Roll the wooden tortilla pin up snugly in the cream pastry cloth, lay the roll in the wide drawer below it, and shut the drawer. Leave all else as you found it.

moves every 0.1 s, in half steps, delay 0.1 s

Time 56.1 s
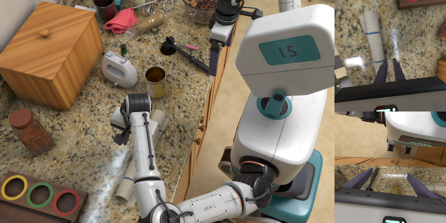C558 R536711433500600500459500409128e589666483 L461745374479598507408478532021e490691296

hold
hold
L513514495501500504493
L528526490503500508500
L545522482
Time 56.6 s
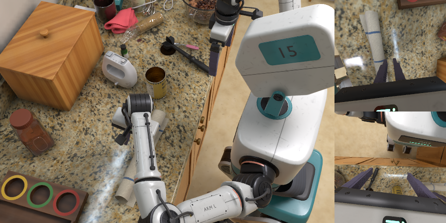C558 R536711434500600500459500409128e589666483 L463747373477597508408476532021e490692294

L562514478
L572514475
L571518473e519500474
L571520473
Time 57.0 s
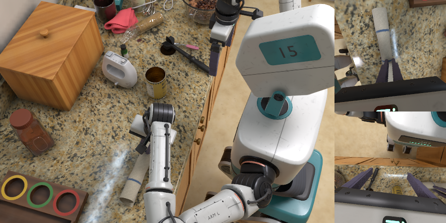C558 R536711433500600500459500409128e588666483 L476749368475596509409473532013e494692287

L570516476
L562504476
L547486482
L517472494
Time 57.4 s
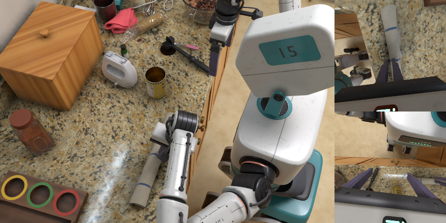C558 R536711433500600500459500409128e588666483 L490750363475596509409473532014e498692283

L487466507
L461468516e497486516
L449474518e493488517
L464484513
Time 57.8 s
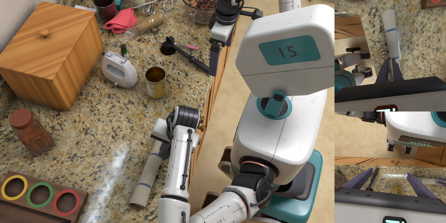C558 R536711434500600500459500409128e589666483 L486743365476597508409475532014e497690286

hold
hold
hold
hold
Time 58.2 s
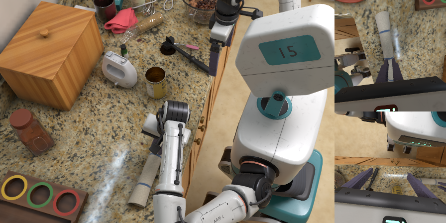C558 R536711433500600500459500409128e589666483 L483742366476597508409475532014e497690286

hold
B498500500
B492500500
B481500499
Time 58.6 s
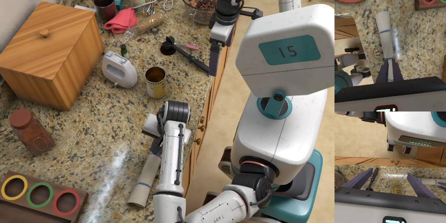C558 R536711433500600500459500409128e590666482 L483742366476597508409475532014e498690286

B469500499
B458500499
B449500498
B442500498
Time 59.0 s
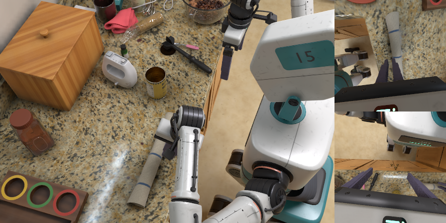C558 R550711427500600500458500409128e606666475 L497742360476597508409475533014e513690279

B438500498
B437500498
B439500497
B442500497
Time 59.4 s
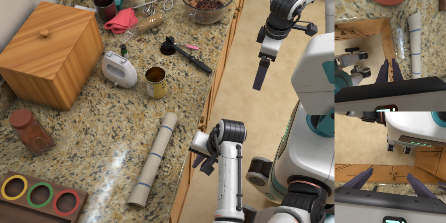C558 R576711416500600500458500409128e632666463 L522742349476597508409475533014e538690268

B448500498
B456500499
B467500499
B478500499
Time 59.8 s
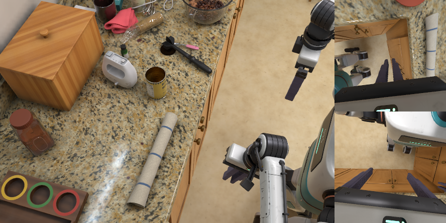C558 R596711407500600500457500410128e650666455 L542742340476597509409474534014e555690260

B490500500
hold
hold
hold
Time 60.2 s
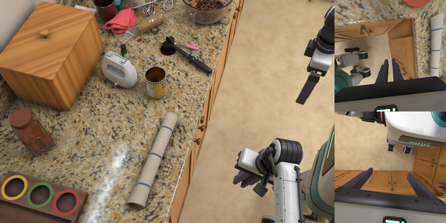C558 R599711405500600500457500410128e653666454 L545742339476597509409474534014e557690259

hold
hold
hold
R490512501498502505460 L491500503500500500540
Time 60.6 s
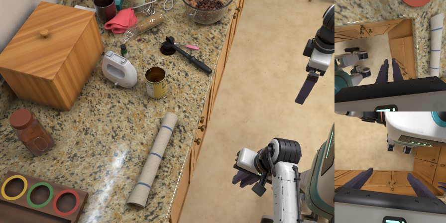C558 R599711405500600500457500410128e653666454 L545742339476597509409475534014e557690259

R479526505495504510460 L482500508500500500540
R463546511491506518460 L465502516499500498540
R447562512490508527500 L450502522499500498540
R438574515488508532460e522538543 L441502525499500498540
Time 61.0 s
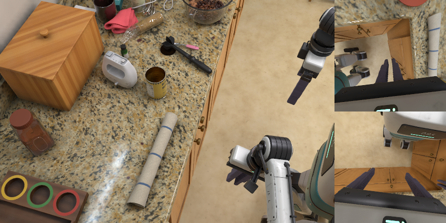C558 R591721407486599495454489412092e654671460 L538742342477597508409476534030e555690262

R434576517486510532464e524540545 L440502527499498498536
R434578517486510532500e520546544 L440502527
R434578517487510534500e516548541 L439502526500500500500
R434576517487510534500e515548537 L437502526500500500500
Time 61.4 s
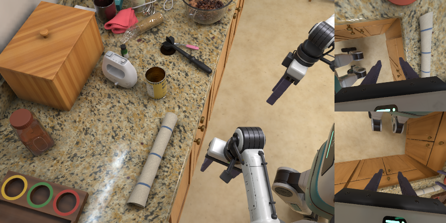C558 R577738411462592487453469418056e658680469 L524743348479598507408478533066e551690270

R434574517487510534500 L438502528500500500500
R433574519487512534500 L440504527499500498500e486498539
R434574519487512534500 L439502526
R438570517486510532500 L441502525500498500500
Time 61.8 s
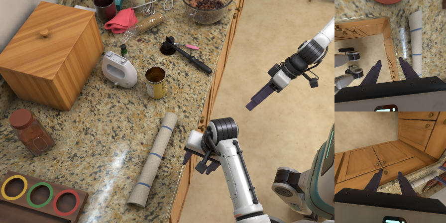C558 R562755415440578482456449426056e658690476 L511743354481598507408480534066e547690279

R442568516486508532500e479576531 L443502524
R443568518488508532500e476596534 L443500524500500500500
R441566519488510532500 L443502526
R453552517490510525500 L456502520500500500500
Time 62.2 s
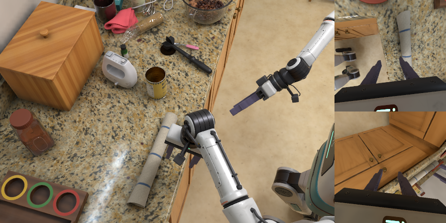C558 R549770418422560480466433434056e653709483 L498744359482598506408481533066e544691289

R470532511493506517500 L472500512
R481518507496504512500 L483500506
R484518508497504510500 L486500507
R484518508496502508500 L484500508500500500500
